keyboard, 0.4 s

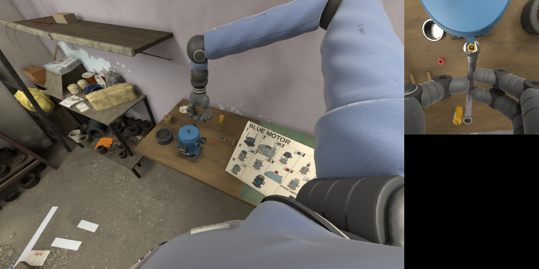R -14 534 577, 0 100 1, -82 -1 57, 3, tips 0 -14 159, 15 12 161, -15 11 160. Base. Head -20 49. Camera 710, 0 76 65, 100 0 0

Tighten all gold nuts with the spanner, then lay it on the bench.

> d1 s1 e2 x3
